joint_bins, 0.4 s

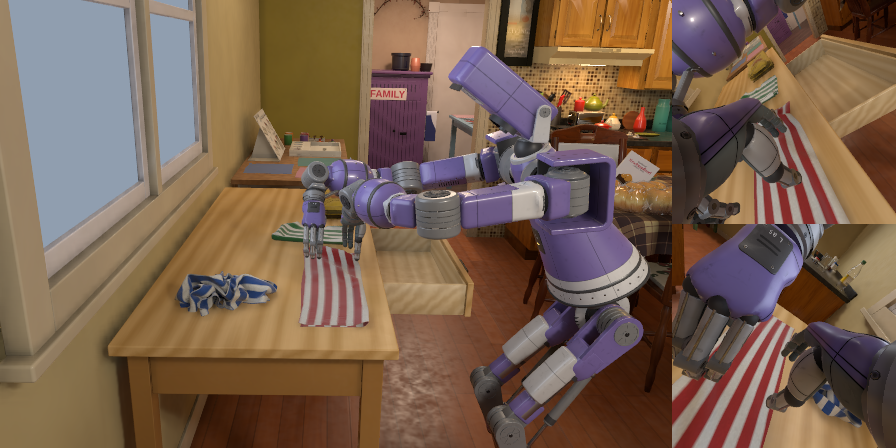R joints 100 18 -53 45 92 -83 -69, 634 -84 902, 0 5 -100, 3 100 5, 67, tips 15 6 124, 21 88 126, 4 88 125, -13 89 121. L joints 113 19 -91 81 106 -51 -34, 525 -86 903, 0 -5 -100, -4 100 -5, 67, tips 15 -6 124, 21 -88 126, 4 -88 125, -12 -89 121. Torso joints 390. Base. Camera 621 1404 1450, -2 -95 -30, -100 2 2

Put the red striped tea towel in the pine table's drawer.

123 121 128 110 125 134 113 180 128 128 128 128 128 128 128 128 128 128 128 128 116 125 127 118 124 132 118 180 128 128 128 128 128 128 128 128 128 128 128 128 128 128 128 128
